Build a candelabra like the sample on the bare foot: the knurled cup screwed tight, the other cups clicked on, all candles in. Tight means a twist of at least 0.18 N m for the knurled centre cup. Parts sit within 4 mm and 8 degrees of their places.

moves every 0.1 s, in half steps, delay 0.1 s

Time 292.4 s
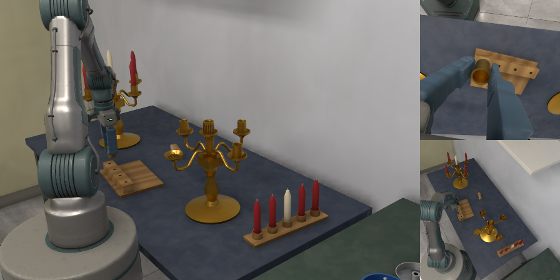C523 R408668638500600501457499590028e407540569

R593446418
R592446420
R592444420
R592442420
R592442420
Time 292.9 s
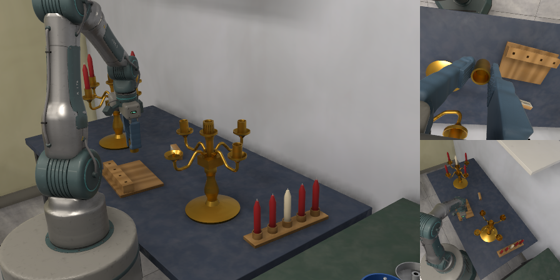C523 R432655618500600503457497590028e413532546

R590442419
R592442420
R591442422
R588446423499502497500
R584452427
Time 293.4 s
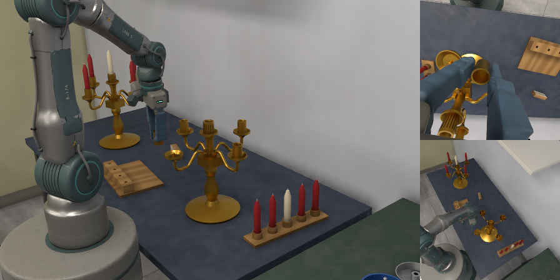C523 R455641598499600503457497590028e411529528

R573472435
R560494449497500496500
R540516466
R522524482
R508520493
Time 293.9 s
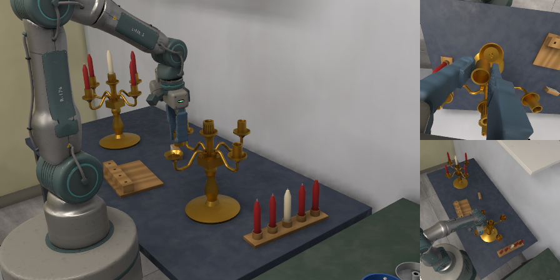C523 R470639586500600503458497590028e409529525

hold
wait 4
R498498499
hold
hold
R488500503
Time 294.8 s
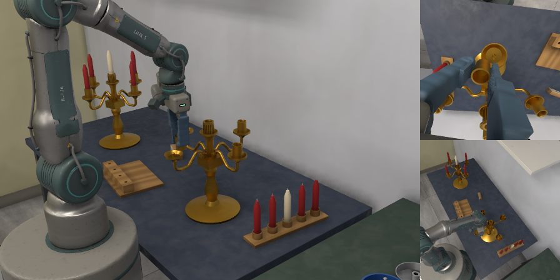C523 R470641585501600503457498590028e410529526

R477502507
R470504508501500498500
R472504507
R480508504
R489508504
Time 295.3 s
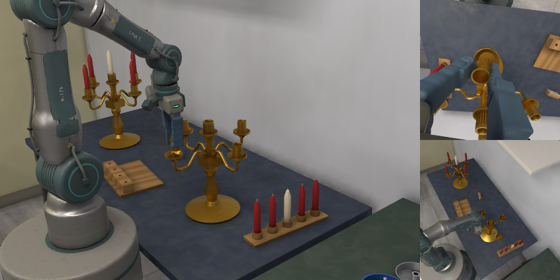C523 R465642587502600503457498590028e409529525

R496506500500500500500
hold
hold
hold
R498498499
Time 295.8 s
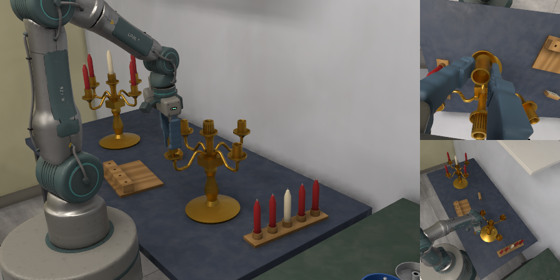C523 R464644588502600503457498590028e409529525

R498502499
R498508499
R499510497
R499510497
R498508499
R500508500
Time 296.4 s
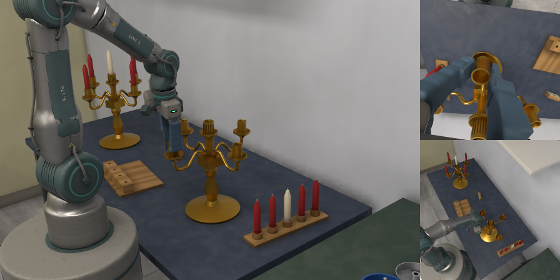C523 R464646587502600503457498590028e410529526

R500508500
R499506497
R498498499
R498496499
hold
